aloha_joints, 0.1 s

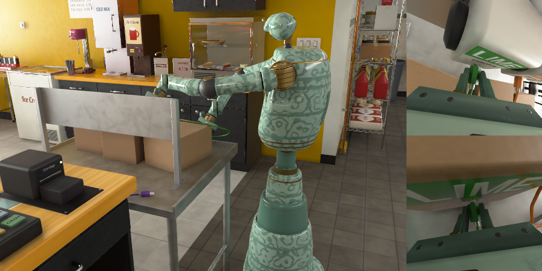R joints 74 28 -113 91 50 -38 -150, 492 -63 63, 43 39 -81, 89 -33 30, 23. L joints 81 12 -78 48 72 -105 -25, 671 233 263, 39 47 -79, 92 -15 36, 23. Torso joints 492. Base. Camera -65 1789 750, 26 -91 -33, -96 -27 -2
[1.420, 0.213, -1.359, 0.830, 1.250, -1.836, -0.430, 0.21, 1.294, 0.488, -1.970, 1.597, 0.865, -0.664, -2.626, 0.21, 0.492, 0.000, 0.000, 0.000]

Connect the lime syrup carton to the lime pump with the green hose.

[1.423, 0.216, -1.369, 0.786, 1.221, -1.809, -0.457, 0.00, 1.279, 0.445, -1.958, 1.551, 0.853, -0.642, -2.630, 0.01, 0.492, 0.000, 0.000, 0.001]
